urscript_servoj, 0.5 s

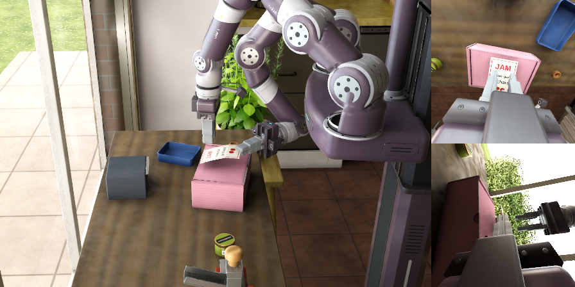R joints 4 68 64 88 -56 -114 -121, 317 -41 127, 71 70 -1, 1 0 100, 0. L joints -33 54 -13 112 0 27 29, 409 -33 169, 0 0 -100, -7 -100 0, 26. Torso joints 789. Base. Camera 268 1317 871, 8 -88 -47, -100 -9 0
servoj([0.0747, 1.1790, 1.1173, 1.5351, -0.9716, -1.9945, -2.1199]) # right
rq_move(255) # right
servoj([-0.5680, 0.9479, -0.2211, 1.9505, -0.0040, 0.4667, 0.4984]) # left
rq_move(184) # left
set_torso([0.789])
set_base([0.000, 0.000, 0.0000])

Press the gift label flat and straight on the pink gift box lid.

servoj([0.0772, 1.2014, 1.1181, 1.5143, -0.9746, -1.9943, -2.1221]) # right
servoj([-0.5678, 0.9838, -0.2040, 1.9380, -0.0027, 0.4259, 0.4973]) # left
set_base([0.000, 0.000, 0.0002])
